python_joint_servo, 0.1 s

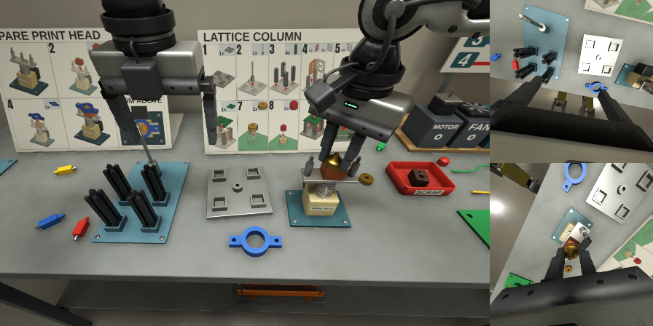R joints 121 33 -109 107 -66 82 104, 402 -108 145, 0 0 -100, 59 81 0, 26. L joints 121 43 -98 113 116 -94 75, 369 148 195, 0 0 -100, 10 -99 0, 108. Torso joints 367. Base. Head 7 43. Camera 122 10 385, 72 9 -69, 12 -99 0
right.servo_j([2.104, 0.569, -1.905, 1.862, -1.149, 1.424, 1.814])
right.gripper.move(0.026)
left.servo_j([2.110, 0.747, -1.709, 1.969, 2.022, -1.635, 1.314])
left.gripper.move(0.108)
torso.move(0.367)
base.move(0.000, 0.000, 0.000)
head.move(0.119, 0.759)

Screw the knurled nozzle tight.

right.servo_j([2.128, 0.562, -1.938, 1.863, -1.132, 1.400, 2.113])
right.gripper.move(0.000)
left.servo_j([2.110, 0.747, -1.709, 1.968, 2.022, -1.635, 1.313])
